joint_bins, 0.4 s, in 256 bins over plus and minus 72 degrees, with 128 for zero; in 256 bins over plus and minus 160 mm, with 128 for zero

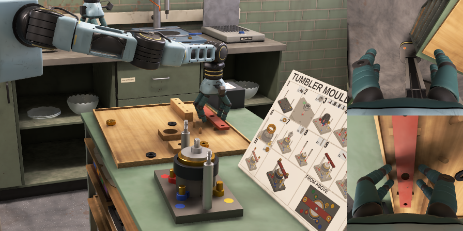R joints 72 36 -75 46 -103 82 35, 604 -356 30, 0 0 -100, -90 44 0, 52, tips 19 -34 131, 19 34 131, -19 34 131, -19 -34 131. L joints 101 36 -84 101 -79 100 -24, 453 114 247, 0 0 -100, 0 -100 0, 112, tips 19 66 131, 19 -66 131, -19 -66 131, -19 66 131. Torso joints 775. Base. Camera -579 -1435 576, 64 69 -32, 73 -68 1

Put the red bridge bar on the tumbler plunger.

128 129 128 129 128 128 128 120 128 128 128 128 128 128 128 128 128 128 128 128 128 128 128 128 128 128 128 255 128 128 128 128 128 128 128 128 128 128 128 128 128 128 128 128
